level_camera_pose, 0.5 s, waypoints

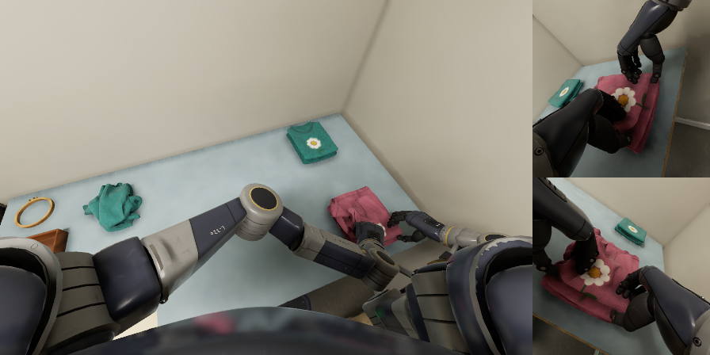R 447 668 202, -19 98 4, -39 -11 91, 30, tips 15 24 124, 21 69 126, 5 69 124, -13 69 121, -28 71 110. L 336 669 166, 14 99 5, -42 11 -90, 29, tips 15 -25 124, 21 -69 125, 4 -69 124, -12 -68 122, -28 -69 109. Base. Head 0 58. Camera 730, 0 85 53, 100 0 0
R612667301481598504461489591030t500500500i500500500m500500500r500500500l500500500 L584667291514599505458511410029t500500500i500500500m500500500r500500500l500500500 B500500500 E500500

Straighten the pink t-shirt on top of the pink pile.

R611669302481598502461491592023t500507500i499501500m500500502r500492500l500489500 L584669293513599503459509409015t500492500i500508500m500506501r500509500l500510500
